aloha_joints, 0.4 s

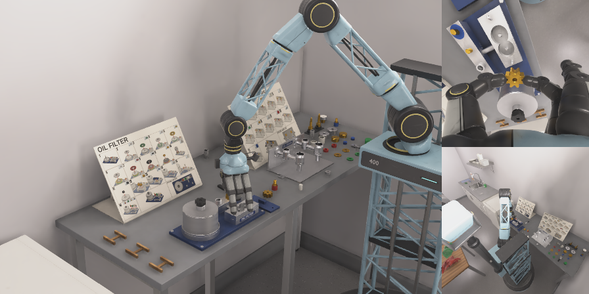R joints 50 38 8 111 -9 31 -98, 509 -427 127, 1 0 -100, 46 89 1, 30, tips 0 -29 158, 30 98 176, 0 24 160, -30 95 176. Torso joints 610. Base. Camera 2008 852 1209, -68 -61 -41, -67 74 1
[0.881, 0.671, 0.148, 1.932, -0.163, 0.544, -1.718, 0.19, 0.000, -0.029, 0.158, 0.030, 0.098, 0.176, 0.000, 0.024, 0.160, -0.030, 0.095, 0.176, 0.610, 0.000, 0.000, 0.000]

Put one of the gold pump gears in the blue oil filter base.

[0.935, 0.713, 0.142, 2.005, -0.217, 0.437, -1.801, 0.10, 0.000, -0.016, 0.152, 0.030, 0.098, 0.175, 0.000, 0.005, 0.150, -0.030, 0.095, 0.176, 0.610, 0.000, 0.000, 0.000]
